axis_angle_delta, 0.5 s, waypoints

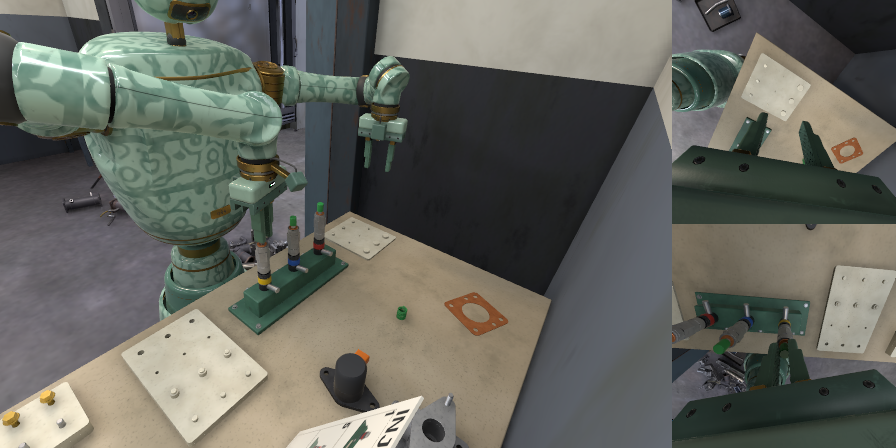R 423 -77 195, 0 0 -100, 30 -95 0, 13. L 428 306 232, 0 0 -100, 95 31 0, 45. Base. Camera 843 -406 543, -52 68 -52, 77 63 6

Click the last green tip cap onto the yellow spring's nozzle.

right position: 0.0 0.0 -0.7; rotation: -0.38 0.81 0.45 0.1; gripper: 0.0
left position: 0.1 0.0 0.0
base: 0.0 0.0 0.0
